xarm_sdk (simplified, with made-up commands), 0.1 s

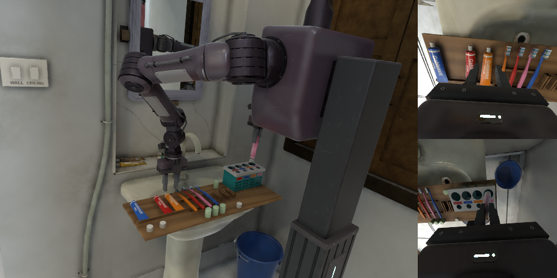R 440 -266 222, 2 3 -100, -3 -100 -3, 8. L 433 184 75, -1 1 -100, -2 -100 -1, 37. Base. Camera -432 693 623, 75 -58 -31, -58 -81 11
right.set_servo_cartesian([439.7, -266.4, 222.3, -178.0, -1.1, -1.8])
right.set_gripper_position(64)
left.set_servo_cartesian([433.2, 183.8, 75.2, -179.7, 0.3, -1.4])
left.set_gripper_position(284)
base.move(0.0, 0.0, 0.0)

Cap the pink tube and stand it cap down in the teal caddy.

right.set_servo_cartesian([438.4, -265.7, 218.5, -178.8, -0.2, -1.3])
right.set_gripper_position(61)
left.set_servo_cartesian([433.4, 182.0, 65.6, -180.0, -0.3, -0.9])
